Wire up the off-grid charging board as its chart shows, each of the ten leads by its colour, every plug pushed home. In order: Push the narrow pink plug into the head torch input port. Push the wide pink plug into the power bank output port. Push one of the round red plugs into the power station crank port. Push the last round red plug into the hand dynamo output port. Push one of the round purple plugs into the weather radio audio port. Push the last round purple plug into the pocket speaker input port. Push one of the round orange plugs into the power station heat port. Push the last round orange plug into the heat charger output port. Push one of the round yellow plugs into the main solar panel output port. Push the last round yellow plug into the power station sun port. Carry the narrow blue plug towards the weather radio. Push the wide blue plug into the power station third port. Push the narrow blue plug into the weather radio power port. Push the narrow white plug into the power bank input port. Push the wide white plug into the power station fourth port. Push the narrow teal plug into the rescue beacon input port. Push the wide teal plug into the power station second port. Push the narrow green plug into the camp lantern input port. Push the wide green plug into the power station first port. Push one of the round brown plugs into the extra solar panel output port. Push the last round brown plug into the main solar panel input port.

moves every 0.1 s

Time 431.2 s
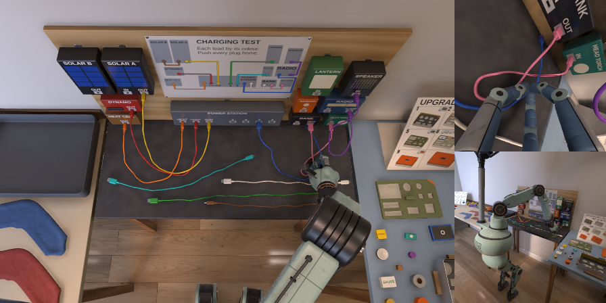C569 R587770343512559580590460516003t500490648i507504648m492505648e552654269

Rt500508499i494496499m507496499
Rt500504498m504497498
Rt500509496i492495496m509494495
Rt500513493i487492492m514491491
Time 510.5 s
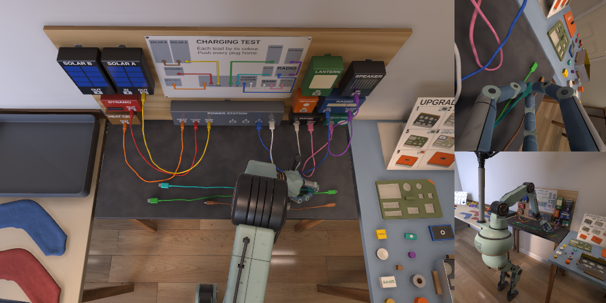C569 R576766316581559495524460411013t500484646i511506645m486507646e517651283

R520504500500498500500
R518504500m503498499
R516503500500499500500
R510502501
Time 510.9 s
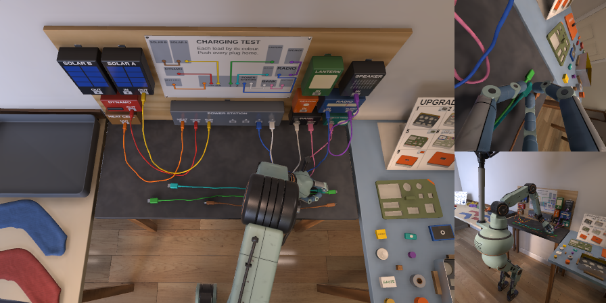C569 R584768316581559496525460412013t500484646i511506645m487507646e522653282

R505501500
hold
R501500500
hold
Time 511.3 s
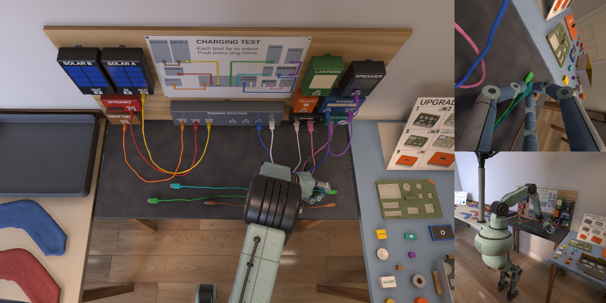C569 R586768316581559497525460412013t500484646i511506645m487508646e523653282

hold
hold
R508501500500498499500
R516502500500497499500
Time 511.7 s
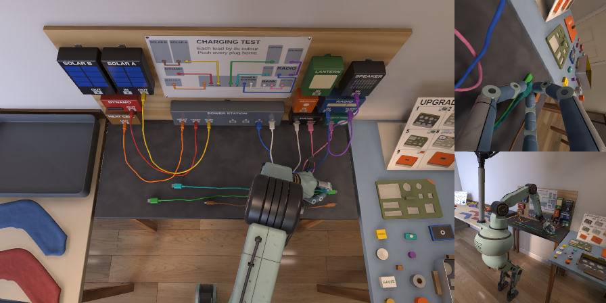C569 R588769316581558498527460412013t500484646i511506645m487508646e524654282

R517503500500497500500
R514503500
R510504500
R506505499
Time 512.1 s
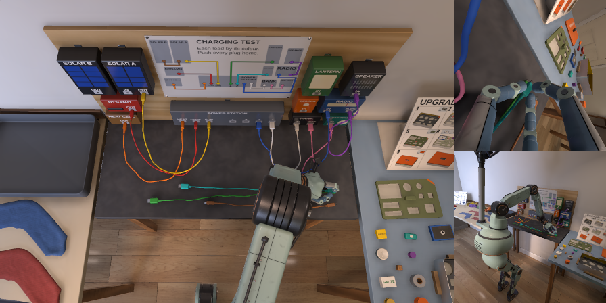C569 R593770316581558499528460413013t500484646i511506645m487508646e528655282

R503504499
R501502500
Rt500501500m501499500
Rt500499500i501501500m499501500
